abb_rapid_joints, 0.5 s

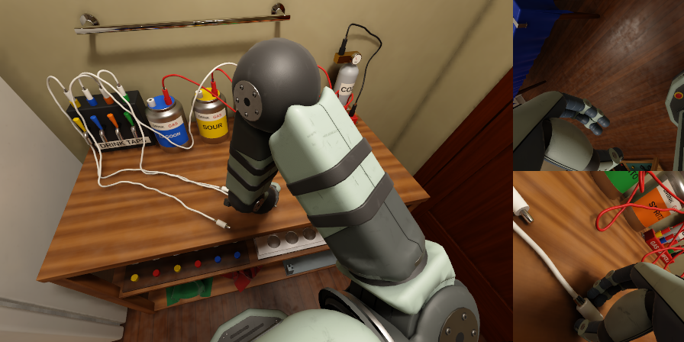R joints 134 -10 17 131 40 12 65, 414 -225 12, -4 -5 -100, 72 -69 0, 26, tips 12 20 104, 20 58 105, 5 58 105, -8 34 55. L joints 158 -2 -72 121 15 -70 8, 119 439 251, -32 -70 -63, 40 -71 58, 26, tips 13 -20 104, 20 -59 105, 5 -59 105, -8 -34 56. Torso joints 595. Base. Head -27 50. Camera 120 -33 584, 57 -30 -77, -46 -89 0
T_ROB_R: MoveAbsJ [134.1,-10.5,16.6,131.3,39.7,11.9,64.7], vmax, fine, tool0;
T_ROB_R: g_MoveTo 25.7;
T_ROB_R: Set_thumb [12.2,19.9,104.4];
T_ROB_R: Set_index [19.6,58.1,105.3];
T_ROB_R: Set_middle [5.3,58.3,104.7];
T_ROB_R: Set_ring [-8.2,33.8,55.4];
T_ROB_L: MoveAbsJ [158.5,-2.0,-72.3,121.2,15.1,-70.2,8.4], vmax, fine, tool0;
T_ROB_L: g_MoveTo 26.4;
T_ROB_L: Set_thumb [13.0,-19.8,104.4];
T_ROB_L: Set_index [20.2,-58.7,105.1];
T_ROB_L: Set_middle [5.4,-58.9,104.7];
T_ROB_L: Set_ring [-8.3,-34.1,55.8];
Set_torso [594.5];
Set_base [0.0,0.0,0.0];
Set_head [-27.5,50.0];

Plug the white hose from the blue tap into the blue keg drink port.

T_ROB_R: MoveAbsJ [133.5,-9.9,17.0,131.0,40.3,11.9,64.4], vmax, fine, tool0;
T_ROB_R: g_MoveTo 1.8;
T_ROB_R: Set_thumb [12.6,27.4,104.6];
T_ROB_R: Set_index [19.7,51.1,105.6];
T_ROB_R: Set_middle [5.2,51.1,105.8];
T_ROB_R: Set_ring [-8.2,33.8,55.5];
T_ROB_L: MoveAbsJ [158.4,-2.1,-72.3,121.1,15.1,-70.4,8.3], vmax, fine, tool0;
T_ROB_L: Set_thumb [12.7,-19.4,104.4];
T_ROB_L: Set_index [20.2,-59.3,105.1];
T_ROB_L: Set_ring [-8.3,-34.1,55.9];
Set_base [0.0,-0.1,0.0];
Set_head [-27.4,50.0];
